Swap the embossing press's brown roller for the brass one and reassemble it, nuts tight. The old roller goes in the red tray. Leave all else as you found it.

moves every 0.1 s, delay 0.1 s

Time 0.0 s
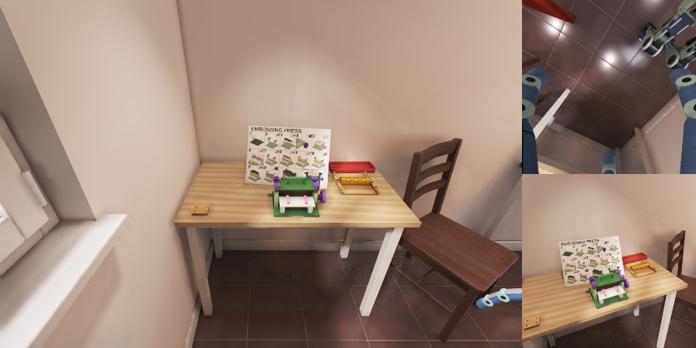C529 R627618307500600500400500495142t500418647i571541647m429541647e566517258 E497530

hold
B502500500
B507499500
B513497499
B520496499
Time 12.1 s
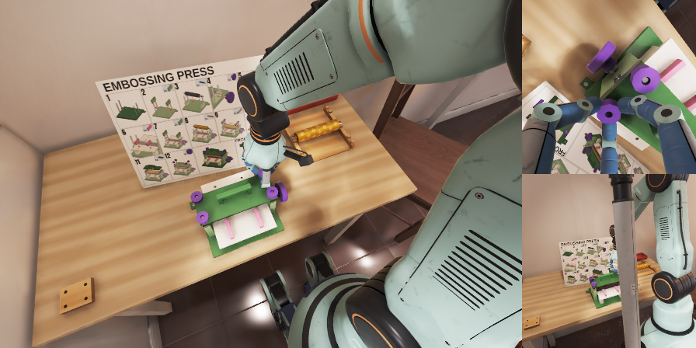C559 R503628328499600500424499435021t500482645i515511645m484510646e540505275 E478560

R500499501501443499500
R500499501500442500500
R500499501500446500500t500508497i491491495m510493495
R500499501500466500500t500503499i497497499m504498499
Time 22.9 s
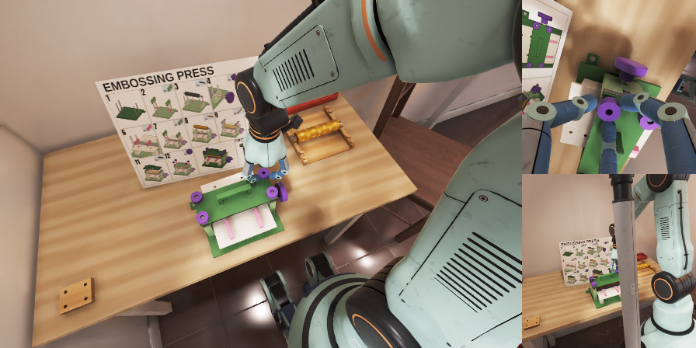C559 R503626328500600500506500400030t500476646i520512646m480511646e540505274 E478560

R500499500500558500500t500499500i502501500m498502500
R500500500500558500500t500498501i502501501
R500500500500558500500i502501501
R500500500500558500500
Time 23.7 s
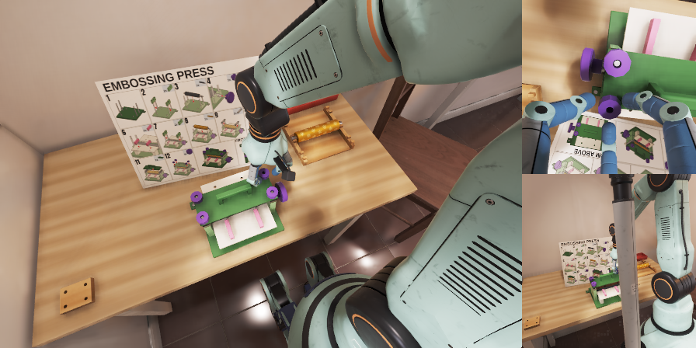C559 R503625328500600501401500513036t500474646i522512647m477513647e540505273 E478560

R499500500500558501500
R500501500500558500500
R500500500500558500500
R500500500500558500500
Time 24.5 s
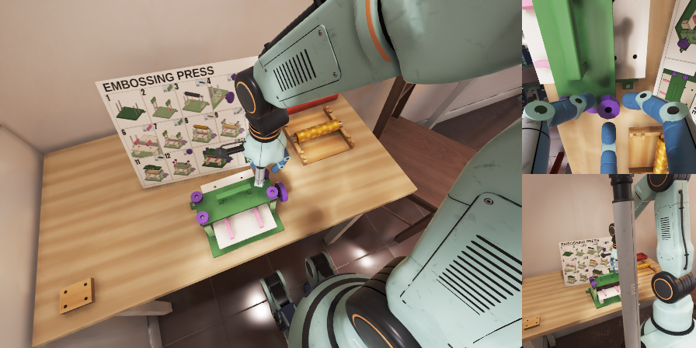C559 R503625328500600501531499595037t500474646i523513647m477513647e540505273 E478560

R500500500500558500500
R500500500500557500500
R500500500500558500500
R500501500500558500500
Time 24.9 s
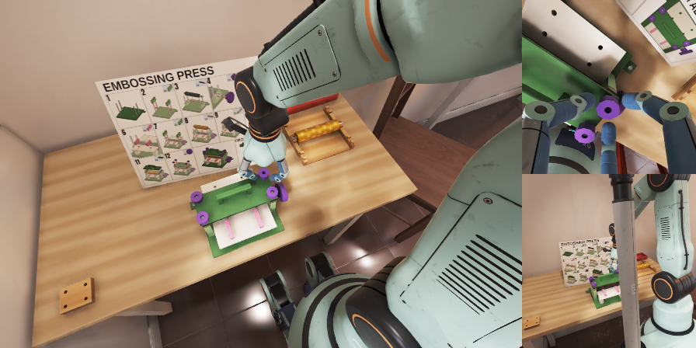C559 R503625328500600500593499536037t500474646i523513647m477513647e540505274 E478560

R500503499500558500500t500506500i495497500m505497500
R500504499500558500500t500510500
R500503500500554500500t500505500i495497500m505497500
R500502501500534500500t500502500i495497500m505497500
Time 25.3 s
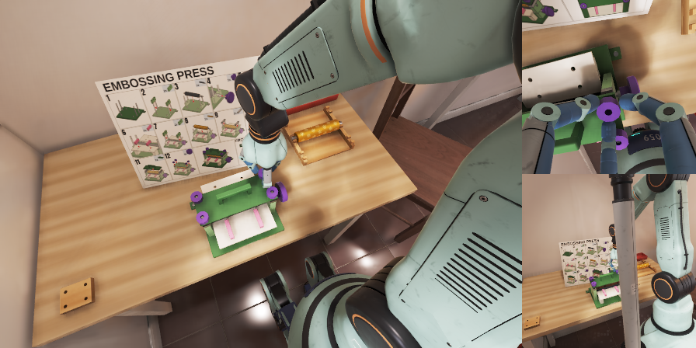C559 R503626328500600500587500451027t500479647i519511647m481511647e540505274 E478560

R501501500500511500500t500502499i498499499m502499499
Rt500507497i493496496m507496496
R500500500t500511495i489494493m512493493
Ri489495495
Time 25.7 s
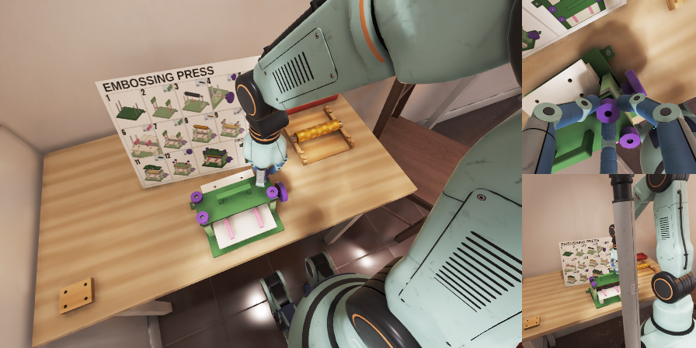C559 R503627328500600500576500435023t500480646i516509646m483509646e540505274 E478560

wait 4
R500499499
hold
hold
R500498499500476500500t500511495i487494493m513492493
R500498499500451500500t500512494i486493492m514491492
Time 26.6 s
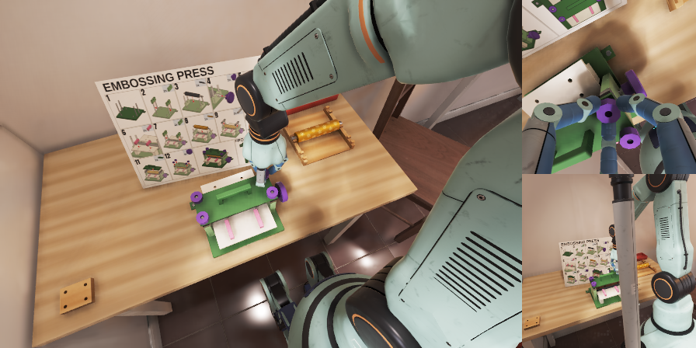C559 R503627328500600500579500439022t500481646i516509646m483509646e540505274 E478560

R500498499500442500500t500513494i485493492m515491492
R500498499500442500500
R501498499500442500500
R501498499500441500500
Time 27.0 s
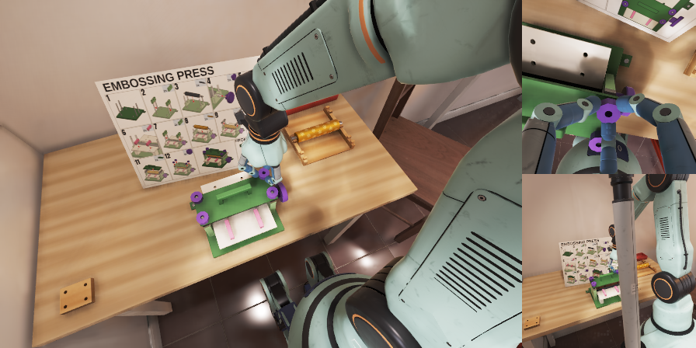C559 R503627328500600500598499520021t500481646i516509646m483509646e540505274 E478560

R501498499500441500500
R501498499500442500500
R501498499500442500500
R501498499500441500500
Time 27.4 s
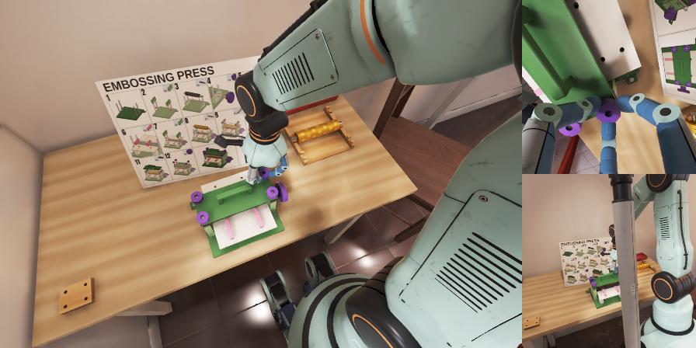C559 R503627328500600501546499589021t500481646i516509646m484509646e540505274 E478560

R501498500500442500500
R501498500500442500500
R501498500500442500500
R501498500500440499500
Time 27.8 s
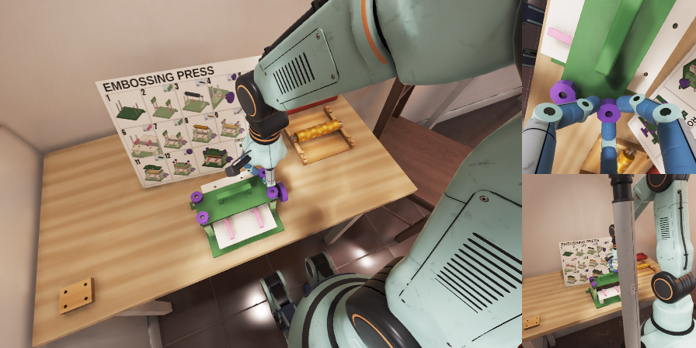C559 R503627327500600500462499592021t500482646i516509646m483509646e540505274 E478560

R501498500500442499500
R501498501500441500500
R501498501500441500500
R501498501501442500500
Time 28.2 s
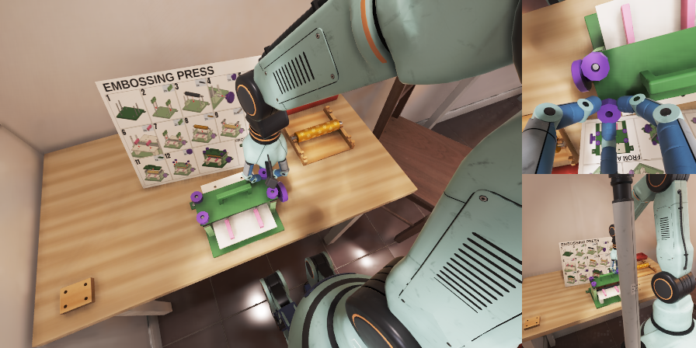C559 R503627327500600500404500528021t500482646i516509646m483509646e540505274 E478560

R500498501500442500500
R500498501500442500500
R500498501500442500500
R500498500501443500500
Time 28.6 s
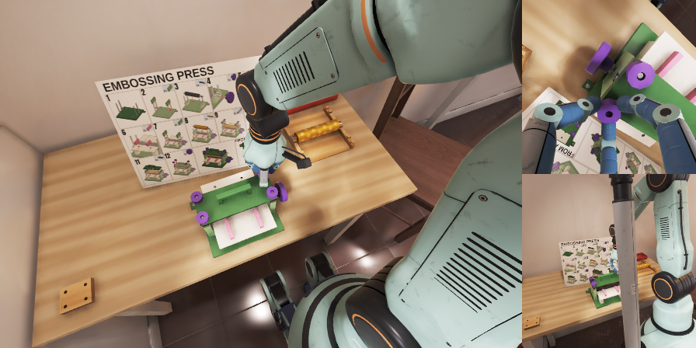C559 R503627327500600500417500444021t500482646i516509646m483509646e540505274 E478560

R500498500500442500500
R500498500500441500500
R500498500500442500500
R500499500500446500500
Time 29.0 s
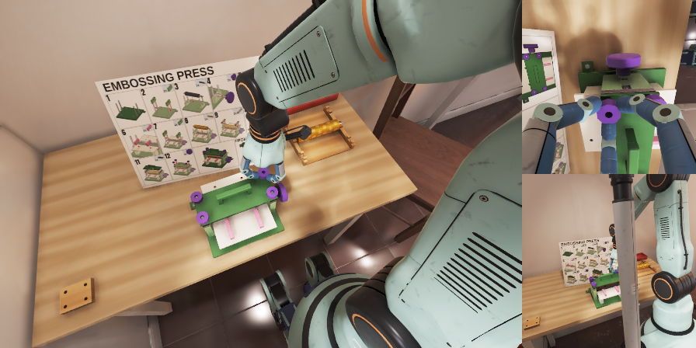C559 R503626328500600500490500400021t500482646i515509646m483509646e540505274 E478560

R500498500500466500500
R500495500
R500492499
R500490499
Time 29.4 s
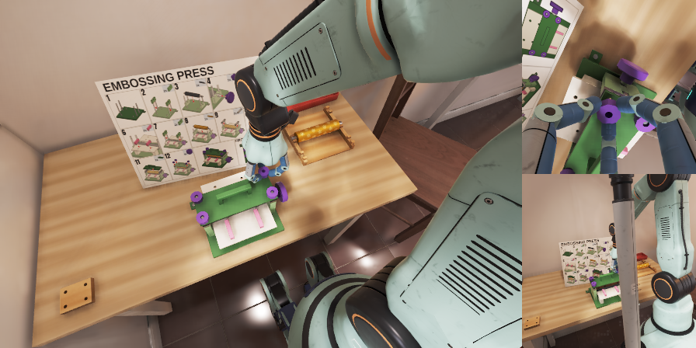C559 R503624328500600500531500405021t500482646i515509646m483509646e540505273 E478560

R500487500t500512495m516490491
R500486500500500500500
R500491500
hold
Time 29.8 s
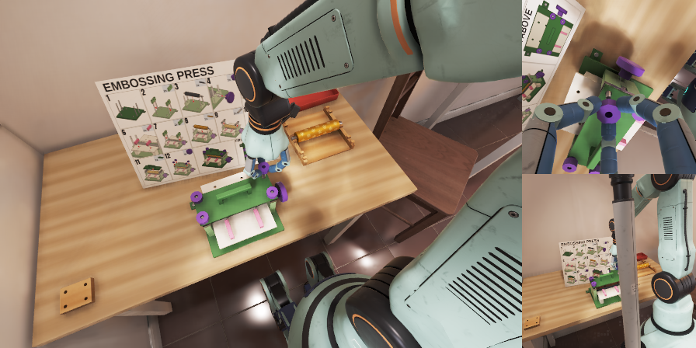C559 R503619328500600500531500405021t500482646i515509646m483509646e542504270 E478560

hold
hold
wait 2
R500501500
hold
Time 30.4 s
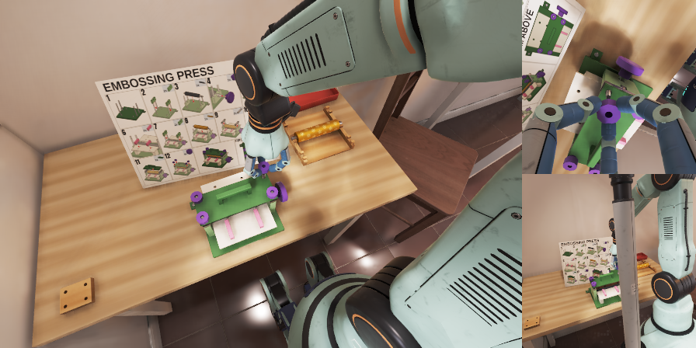C559 R503619328500600500531500405021t500482646i515509646m483509646e543504270 E478560

hold
hold
R483491493500516500500
R465483486500532500500
R456487482500538500500
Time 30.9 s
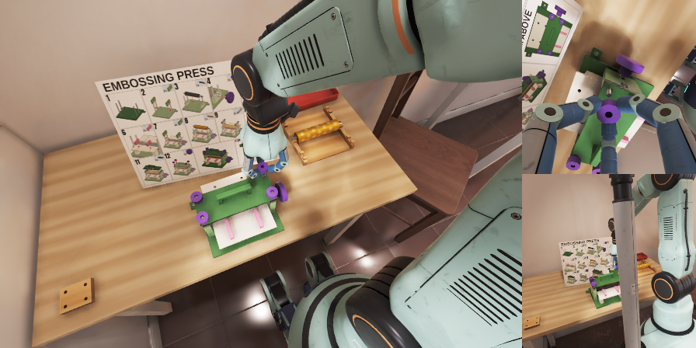C559 R500618326500600500521500402021t500482646i515509646m483509646e542504269 E478560

R454496481500539500500
R454500481499538501500
R454501481499538501500
R453504480499539501500
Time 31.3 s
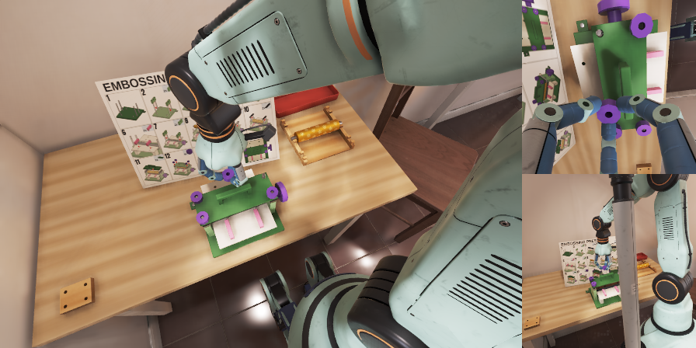C559 R481614319500600501465501406021t500482646i515509646m483509646e538505272 E478560

R453508480499538501500
R454512481500538501500
R456515481500538501500
R459522483499538501500
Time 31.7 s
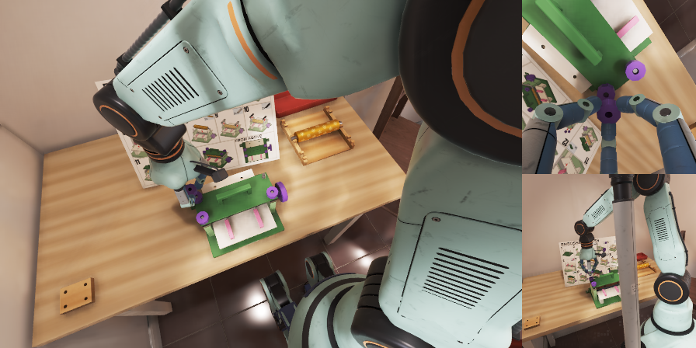C559 R460617310500600501419501441021t500482646i515509646m483509646e526509277 E478560

R462530484499539501500
R467536487500539501500
R473539489500538501500
R478543491500538501500
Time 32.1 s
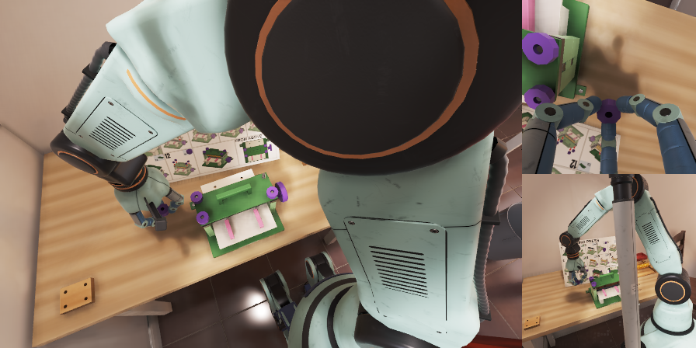C559 R444629304501600501400501496021t500482646i515509646m483509646e511516281 E478560

R483546493500539501500
R488542495500538501500
R493535497500535501500
R497523499500522501500
